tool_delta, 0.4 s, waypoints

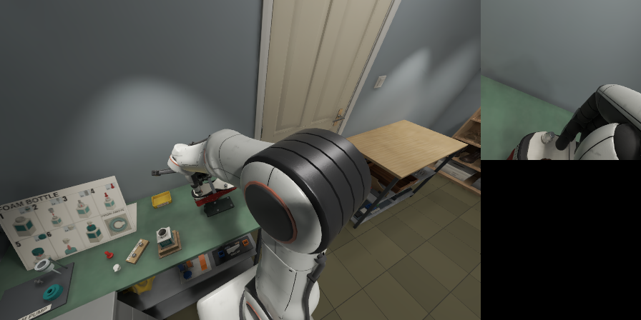R -185 598 515, 6 100 -5, -9 5 99, 21, tips 21 36 177, 22 97 178, 9 62 104, -14 57 94, -31 56 84. Base. Camera 835, 0 65 76, 100 0 0

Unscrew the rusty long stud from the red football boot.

R499497499489506541499t500500500i500500500m500500501r500500500l500499501 B500500500
